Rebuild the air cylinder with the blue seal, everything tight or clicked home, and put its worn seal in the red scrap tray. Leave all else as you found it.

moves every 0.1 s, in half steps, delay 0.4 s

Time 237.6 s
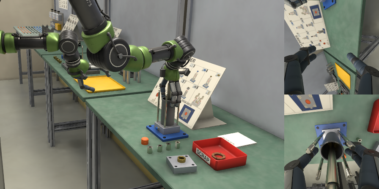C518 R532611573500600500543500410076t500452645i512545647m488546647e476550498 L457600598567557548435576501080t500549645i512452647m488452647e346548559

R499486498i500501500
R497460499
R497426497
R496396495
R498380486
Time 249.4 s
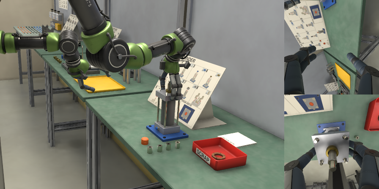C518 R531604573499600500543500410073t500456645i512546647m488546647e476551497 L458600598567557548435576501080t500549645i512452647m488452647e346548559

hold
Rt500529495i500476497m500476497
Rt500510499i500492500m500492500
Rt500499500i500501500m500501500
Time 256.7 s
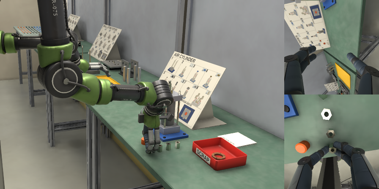C518 R512641526500600500535500406010t500486646i512513647m488513647e446562468 L457600598567556548436576501080t500549645i512452647m488452647e346549559

Rt500513495
R499496498t500512495i500486494
R499494498
R497490499
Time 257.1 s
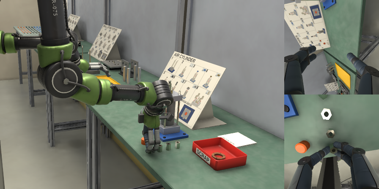C518 R512641526500600500535500406006t500489644i512513646m488511646e446562468 L457600598567556548435576501080t500549645i512452647m488452647e346549559

R497482499
R498462501
R501440502
R509420505
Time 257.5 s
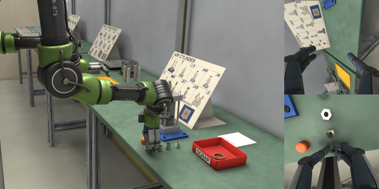C518 R512641526500600500535500406006t500489644i512513646m488511646e446562468 L457600598567556548436576501080t500549645i512452647m488452647e346549559

R516410511500502500500
R524406516500504500500
R530408519500504500500
R534408522500504500500
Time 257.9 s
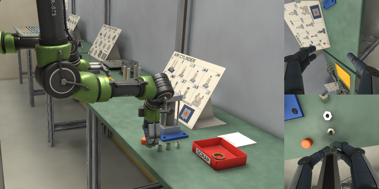C518 R512634527500600500535500406006t500489644i512513646m488511646e445562468 L457600598567556548436576501080t500549645i512452647m488452647e346549559

R534410522500506500500
R534408522
R534408522500506500500
R532408523
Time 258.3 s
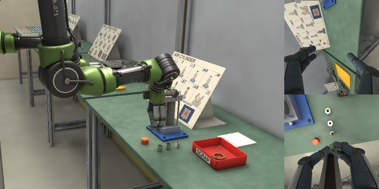C518 R516618529501600500533500406006t500489644i512513646m488511646e447562469 L457600598567556548436576501080t500549645i512452647m488452647e346549559

R532410528500506500500
R529414537500506500500
R526422550500506500500
R520432565
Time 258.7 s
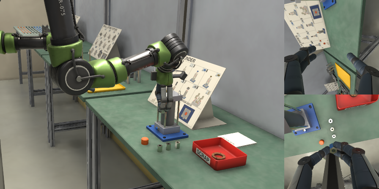C518 R523602533501600500530500405006t500489644i512513646m488511646e453561473 L457600598567556548436576501080t500549645i512452647m488452647e346549559

R514444577500504500500
R505456587500504500500
R496466591500506500500
R481478591500506500500
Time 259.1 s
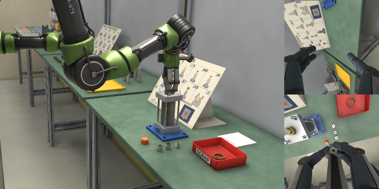C518 R528588540501600500527500404006t500489644i512513646m488511646e462559478 L458600598567556548435576501080t500549645i512452647m488452647e346549559

R470490592502506499500
R462500589502508499500
R461508585
R466526567502506499500
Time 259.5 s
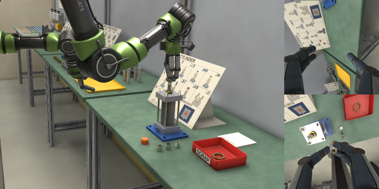C518 R529580556500600499524499403006t500489644i512513646m488511646e470556487 L458600598567557548435576501080t500549645i512452647m488452647e346549559

R473542549
R485556526
R491556510
R496540502
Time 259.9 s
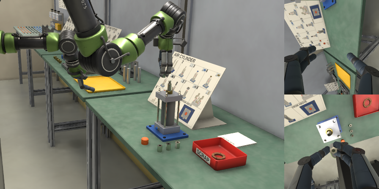C518 R523581571500600499520499402006t500489644i512513646m488511646e470554495 L457600598567556548436576501080t500549645i512452647m488452647e346548559

hold
R499504498
Rt500512495i500485494
hold
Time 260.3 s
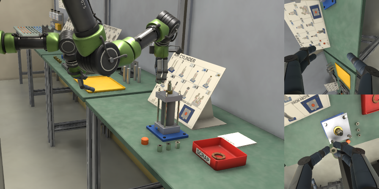C518 R521590577500600499519499402006t500489644i512513646m488511646e469554496 L457600598567557548435576501080t500549645i512452647m488452647e346548559

hold
hold
hold
hold
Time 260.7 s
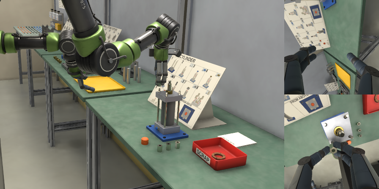C518 R521592577501600500519500402006t500489644i512512646m488511646e468554496 L457600598567557548436576501080t500549645i512452647m488452647e346548559

R498498496
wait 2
R501506497501502502500
R501512497
R502516499
R499512498
R497508497
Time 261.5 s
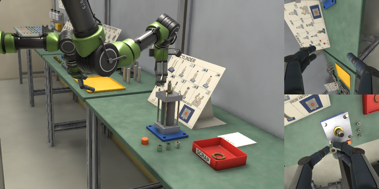C518 R521592576501600500519500402006t500489644i512512646m488510646e468554495 L457600598567557548436576501080t500549645i512452647m488452647e346548559

R495504493
R499502494
R504500494
R505500498
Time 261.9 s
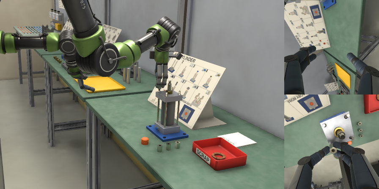C518 R521594577500600500518500402006t500489644i512512646m488510646e468554495 L457600598567557548435576501080t500549645i512452647m488452647e346548559

R503500503
R500500504
R495500504
R496504500
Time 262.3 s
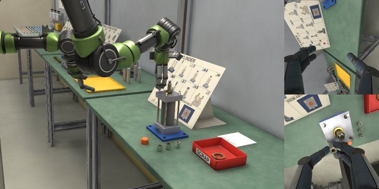C518 R521595576500600500518500402006t500489644i512512646m488510646e468554495 L457600598567557548436576501080t500549645i512452647m488452647e346548559

R496508495
R498512495
R500514496500506500500
R501510497500530500500
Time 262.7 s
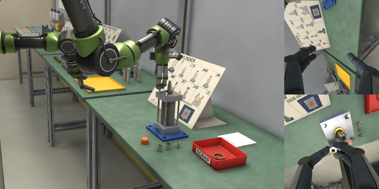C518 R521595577500600500518500402006t500489644i512512646m488510646e468554495 L457600598567556548435576501080t500549645i512452647m488452647e346548559

R501504497500558500500
R500502496500578500500
R500502496500580500500
R498502496500558500500
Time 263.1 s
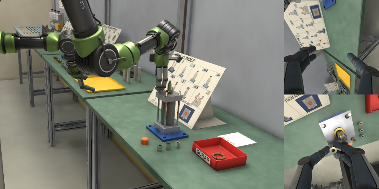C518 R521597577500600500516500401006t500488644i512511646m488510646e468554495 L457600598567557548435576501080t500549645i512452647m488452647e346548559

hold
hold
R498500496
hold
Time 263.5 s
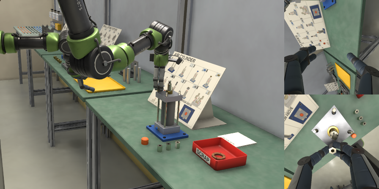C518 R521597577499600500474500403006t500488645i512511646m488510645e465556493 L457600598567557548436576501080t500549645i512452647m488452647e346548559

Rt500510496i500490495m500494497
R498498495t500503499i500497499m500498499
R493496490t500499500i500501500m500501500
R472496482500498500500t500498500i500502500m500502500
R458496475500494500500t500498499i500504500m500504500
R495498469500490500500t500500499m500504500
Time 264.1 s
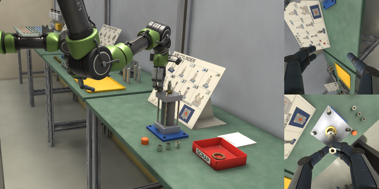C518 R522597577499600500467500406006t500488645i512511646m488510645e463556493 L457600598567557548436576501080t500549645i512452647m488452647e346549559

R548498475500490500500
R554498518500490500500
R523502553497492499500t500508498
R465500530500490500500i500501500m500501500
